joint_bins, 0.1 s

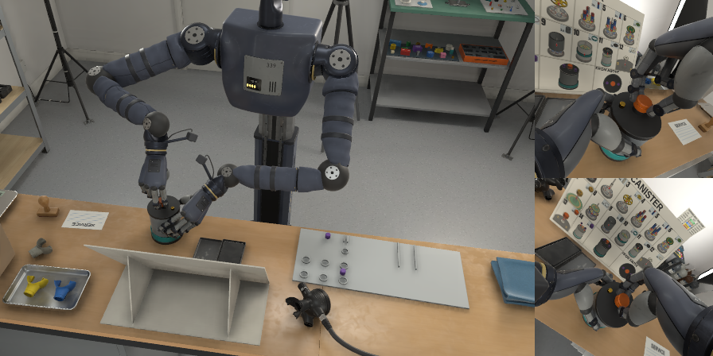R joints 56 60 -70 125 42 -67 54, 486 -193 140, 0 1 -100, 97 25 0, 17, tips 7 31 123, 25 61 124, 6 65 125, -10 41 58, -21 40 53. L joints 48 11 -91 93 -12 -48 143, 487 -186 75, 13 -83 -54, -99 -16 1, 87, tips 15 4 125, 22 -101 126, 5 -95 126, -12 -95 121, -28 -96 107. Torso joints 834. Base. Camera 1375 335 1112, -73 -18 -66, -26 96 3

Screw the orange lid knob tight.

128 128 128 129 126 128 129 6 128 128 128 128 128 128 128 128 128 128 128 128 128 129 127 128 128 128 128 128 128 128 191 128 128 128 128 128 128 128 128 128 128 128 128 128 128 128 128 128 128 128
